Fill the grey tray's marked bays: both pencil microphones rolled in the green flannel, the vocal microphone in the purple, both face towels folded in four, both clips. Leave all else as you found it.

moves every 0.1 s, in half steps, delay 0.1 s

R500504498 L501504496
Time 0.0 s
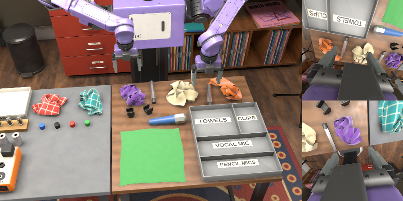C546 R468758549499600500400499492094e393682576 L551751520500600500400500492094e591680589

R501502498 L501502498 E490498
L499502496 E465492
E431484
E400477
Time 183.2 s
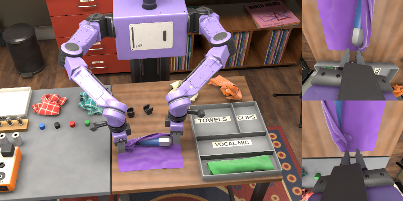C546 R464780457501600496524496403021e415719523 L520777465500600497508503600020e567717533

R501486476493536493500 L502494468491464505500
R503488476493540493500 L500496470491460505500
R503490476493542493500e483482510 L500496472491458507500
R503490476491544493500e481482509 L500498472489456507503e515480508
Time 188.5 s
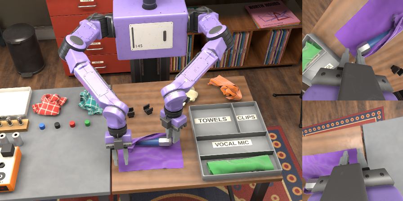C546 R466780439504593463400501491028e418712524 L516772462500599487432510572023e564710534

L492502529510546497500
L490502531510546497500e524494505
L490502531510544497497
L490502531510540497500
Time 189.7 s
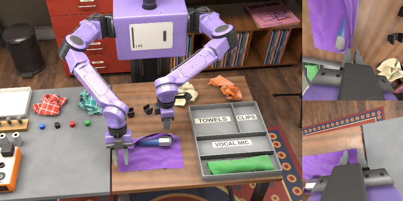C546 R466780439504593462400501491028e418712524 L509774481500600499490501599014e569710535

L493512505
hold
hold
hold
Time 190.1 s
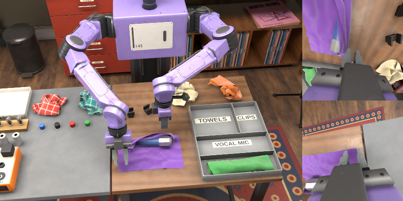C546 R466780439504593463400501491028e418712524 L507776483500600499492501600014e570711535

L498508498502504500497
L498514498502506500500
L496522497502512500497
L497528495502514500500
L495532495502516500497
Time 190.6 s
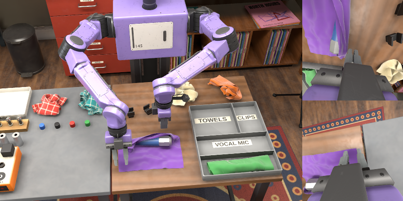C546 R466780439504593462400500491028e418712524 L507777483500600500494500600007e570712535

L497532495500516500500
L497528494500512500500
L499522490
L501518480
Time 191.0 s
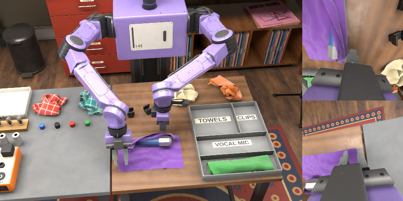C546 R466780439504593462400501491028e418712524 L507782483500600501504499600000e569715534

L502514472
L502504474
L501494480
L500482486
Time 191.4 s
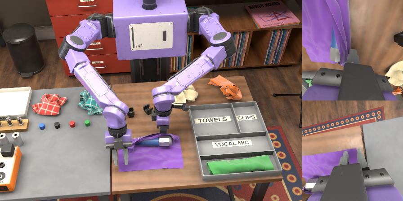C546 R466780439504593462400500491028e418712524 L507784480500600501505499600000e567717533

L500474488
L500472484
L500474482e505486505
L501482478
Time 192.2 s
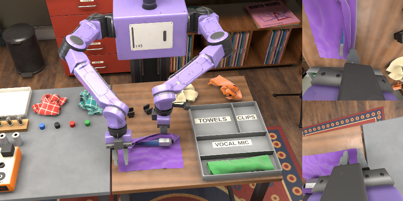C546 R466780439504593462400500491028e418712524 L507777475500600501505499600000e564716533

L501502464
L501504464
L501506464
L501506462
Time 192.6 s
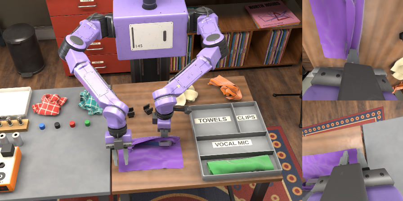C546 R466780439504593462400500491028e418712524 L508777469500600501506499600000e560718532

L501504464
L501504466
L500502470
L500494470
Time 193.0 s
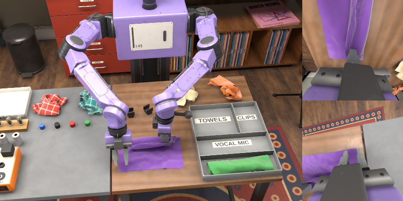C546 R466780439504593462400500491028e418712524 L508778464500600501506499600000e554720531

L500486470
L500484474
L499486478
hold
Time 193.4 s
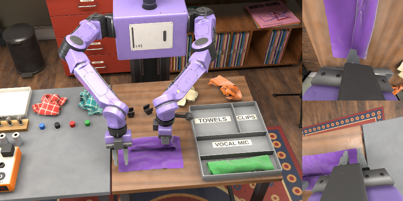C546 R466780439504593462400500491028e418712524 L508775461500600501506499600000e548722531

hold
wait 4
L497500492
hold
hold
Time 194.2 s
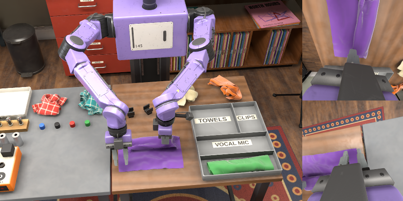C546 R466780439504593462400501491028e418712524 L508774460500600500506500600000e547722532

L499502492
hold
hold
hold
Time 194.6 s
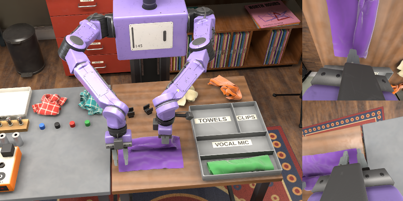C546 R466780439504593462400501491028e418712524 L508774460500600500506500600000e547722532

R501504496502498500500 L497504490500500502500
R501504496502494502500 L499504490500498502506
R503502496501488504500 L502504488499498504500
R503502496501484504500 L504502486499498506506
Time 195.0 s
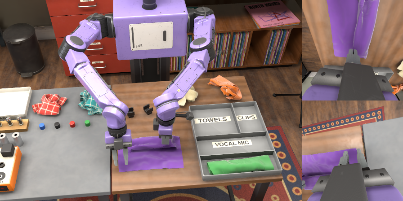C546 R466780439504593463400500490028e418712524 L509774460500600500506500600001e547722532

R503502496503478506500 L506502485497496508500
R502504498505474507500 L508502483497496510504
R504504499507470509500 L509504481496496512500
R504502499507466509500 L511504479498496512504
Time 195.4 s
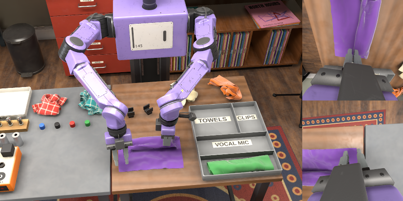C546 R467780440505594465403497477028e418713524 L510774459495600499503502600007e551721531

R504504499507462511500 L511504479498494514500
R504504499507460511500 L511504479496494514503
R504504499507458511500 L511504479496494514500
R504502499507458511500e490504501 L513504480496494514504
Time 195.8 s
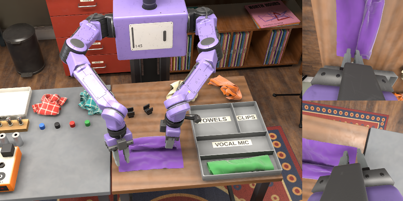C546 R467780440507595471411493456028e419715524 L512774457487599496500504600014e555721531

R504504499507458511500 L511504479496496514500
R504504499509458511500 L511506477496496512500
R504502499507460511500 L509506479498496512500
R504504499507462509500 L509506479498496512504
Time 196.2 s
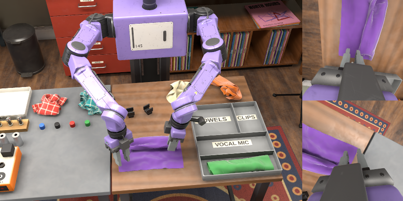C546 R468780441507597476425489435028e420717523 L514775454480598494497506600018e560722531

R502502498507462507500 L509504481499496510500
R505504497508460503500 L507506481501496510500
R506504497506458501500 L505508480503496510500
R505506497506456501500 L505510478503498510504
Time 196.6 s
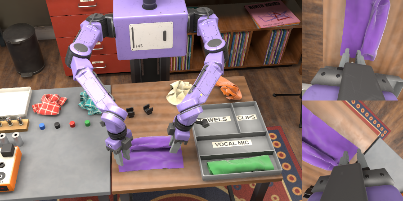C546 R468780442508598482443490419028e423719522 L515775452474596493494506600022e561723531

R505506497506454501500 L505512478503498508500
R506508497508452501500 L505512478501498508500
R506508497508454501500 L507514479501498508500
R506508497508456501500 L507516479501498508503
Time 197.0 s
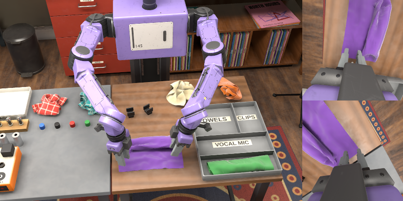C546 R469780442512599489467493406028e425722521 L516776450469595494493504600026e560726531

R505510495506458501500 L505518478503498508500
R505510495506460501500 L503518478503498506500
R503510492504466501500 L501520480501498506500
R505512493504472501500 L501522480501498504500
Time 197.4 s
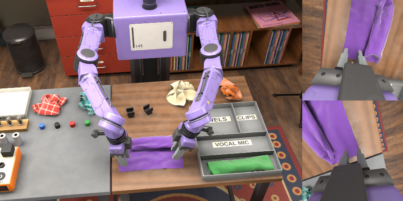C546 R470781443514599496491497400028e430725521 L517779449464593495491502600029e557728531

R505518491504476501500 L501528478
R505528491502480500500 L499534478502500502500
R504534488502486500500 L499538478
R502534486500490500500 L498536482
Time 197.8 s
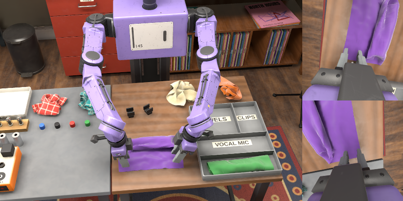C546 R470784444514599499505499400028e435728520 L518783448463593495491502600029e554731531

R502526488 L498528486
R504514488 L500516486
hold
hold
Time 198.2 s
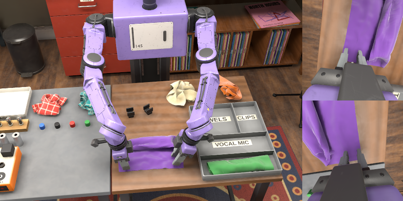C546 R471788444514599500508499400028e436730520 L517787448462593495491502600029e553734531

hold
R502504488 L498504484
R502510488 L496508481
R501516490 L496512483
R503518490 L494514485
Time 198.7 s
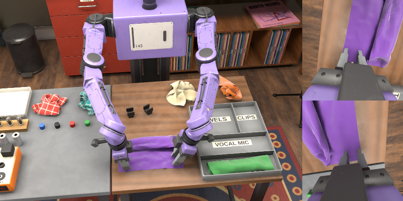C546 R471788444514599500508498400028e436730520 L517787448462593495491502600029e553734531

R504516488 L496514485
R504516488 L496514483
R504514488
R504514488502498500500
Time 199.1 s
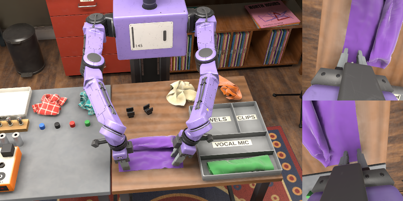C546 R471789444514599499508498400028e436731520 L517788448462592494491502600029e553734531

R504512486 L496512481
hold
R504512486502500500496 L496512483502500500494
R504512488
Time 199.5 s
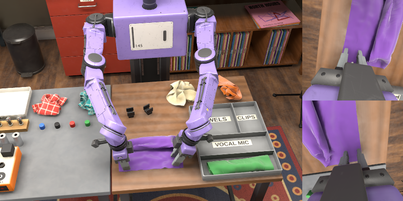C546 R471789444514599500509499400028e437731520 L517788448462592495491502600029e552734531

R501512490500500500495 L498512486502500500496
R501512490 L498512486
R501512492500500500496 L498512488502502498496
R501512492502500500500 L498514488
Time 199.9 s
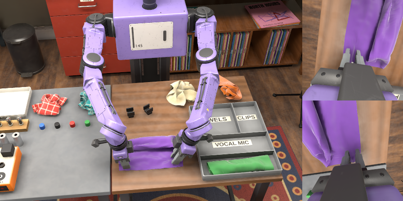C546 R471789444514599500509499400016e435731520 L517788449462592495490501600016e553734531

R503512492502500500496 L498514488502502500496
R503512494 L497512490502500500500
R503512494502500500497 L497512490502500500497
R503512494 L497512492
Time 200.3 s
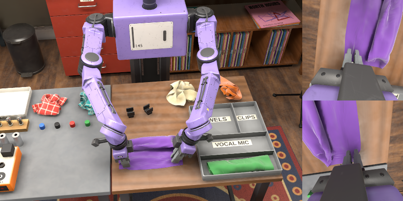C546 R471789445514599500508499400012e434730520 L517788449462592496491501600011e555734531

R501512494502500500497 L497512490502500500497
R501512494 L497512492
R501512494 L499512492
R501512496 L499512494
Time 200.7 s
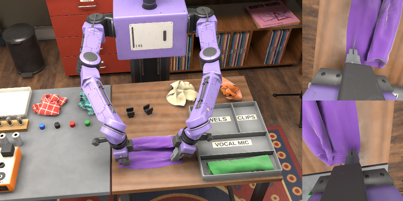C546 R471789446514599500508499400002e432729520 L517788450462592496491501600002e557733531

R501512496502500500497
L499512492
hold
R501512492502500500504
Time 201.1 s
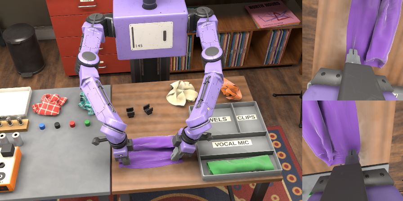C546 R471789446514599500508499400001e431729520 L517788451462592496491501600002e559733531

hold
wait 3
R501508492500500500500 L499508490500500498500
R501502494 L499504492
R500492498498500500500 L499494494498500498500
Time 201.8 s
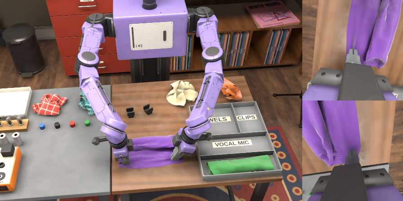C546 R471789447513599500508499400002e430729520 L517788451462592496491501600002e560733531

R500482500496500497500 L501482496
R500472502494500497500 L500472500496498499500
R499470506494500497500 L499468504494498499500
R499470506494500499500 L499472506492498499500
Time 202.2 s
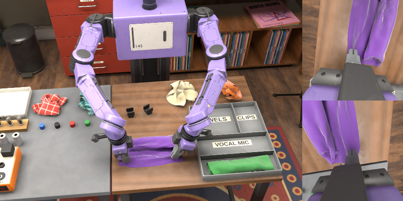C546 R470786448514599497508496400002e426726521 L517785451463593494490503599002e564730531

R499474508494500499500 L501474504492498497500
R499476510492502499500 L501476508492498497500
R498478516490502499500 L498476512493496495500
R499480520488502498500 L498478516491496495500
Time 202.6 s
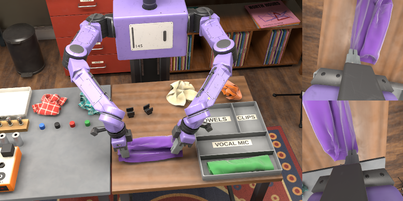C546 R470781450515599493507492401002e419721522 L517780454465593489489508599002e571725533

R499482524488502498500 L498482518489496494500
R499488524488502500500 L499486520489496494500
R499492524488500500500 L497490520489496494500
R498496526488500502500e448474525 L499496520489496494500
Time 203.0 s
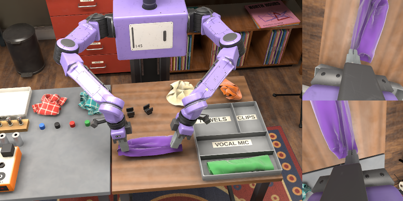C546 R470777455515598485506484401002e411716525 L516776457468593482487515598002e577719535

R498498526488502502500e448478525 L499498520489496492500e541470526
R500498526488502502500 L499500522489496492500e537468523
R500498528488502502500 L497500524489496492500
R498500528486502502500 L499500522487496492500
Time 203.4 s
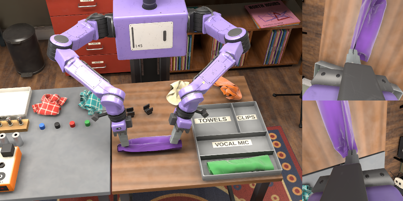C546 R469776460514596478506477403001e404713528 L516775462472593475485522596002e582715538

R498500528486502502500 L499500524487496492500
R498504528486500502500 L499502522485496490500
R498504528486500500500 L499504522485496492500
R498508528484502500500 L499506522485496492500
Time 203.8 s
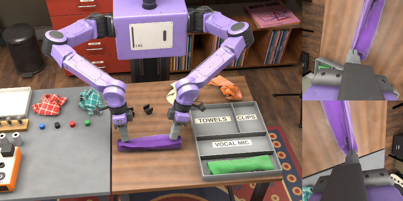C546 R469776465512594469505468405001e399711531 L516775466478592466484531594002e586710541

R498508528484502500500 L499506522485496492500
R498510528484502500500 L499506522485496492500
R498510526484502500500 L499506520485496492500
R497512526486502500500 L497506520487496492500
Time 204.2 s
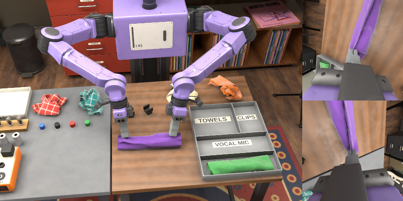C546 R469777470512591460504459409001e395709535 L516775471483589458484540590002e587706543

R499512524486500500500 L497508520487496492500
R497514524484500500500e471502522 L497508520485496494500
R499516522484502500500 L499510520485496494500
R497518522484502500500 L499510520485496494500
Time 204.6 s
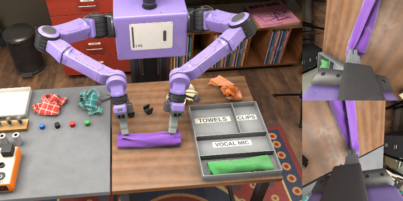C546 R468778475512587452504451413001e391709537 L515776474487585450483548586002e587702545

R499518522484502500500 L499510520485496494500
R499518520484502500500 L498510518484498496500
R500518518486502498500 L498510516486498496500
R498514514490500499500 L498510512490498499500
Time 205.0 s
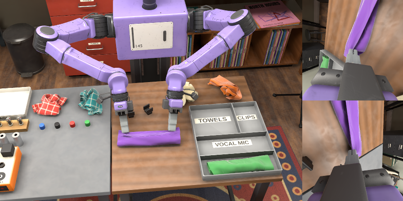C546 R468781479512581443502443418001e389710539 L515777478491581442483556581002e586699546

R499512510494500499500 L499508508494498497500
R499508504496500499500
hold
hold
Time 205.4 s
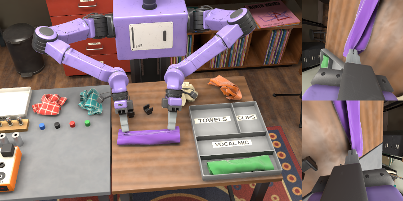C546 R468782481512579440502440420001e387711539 L515778480492579439483559579002e586699546

hold
R501502496500500500515 L501504496500500500514
hold
hold
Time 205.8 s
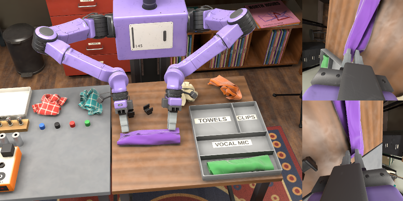C546 R468782481512579440502439421016e387711539 L515778480492579439483560579016e586698546

hold
hold
R500504498
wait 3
R497492510504500501500 L502496516502500500500e514488514
R495482524510500501503 L504490531506502499504e519480523
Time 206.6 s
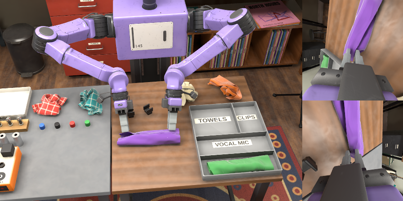C546 R468782481513579440502439421016e387711539 L515778480492579439483560579016e586699546

R489470533516502502500 L503482535513502496500e515474524
R485464538520506503504 L500478526521502495512
R471462532524512501500 L494476513529502494500
R460462529530518500504 L488474502535502493510
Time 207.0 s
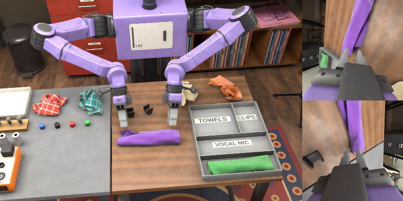C546 R466777486511583445501445417023e385708542 L515775485493582443485555582028e587697548

R450462528534522501500 L480474497542504491500
R446462529538524501503 L475474495543504492507
R446466529538524501500e477486535 L471480494541504493500
R452470528536524501500 L471488492539504495507
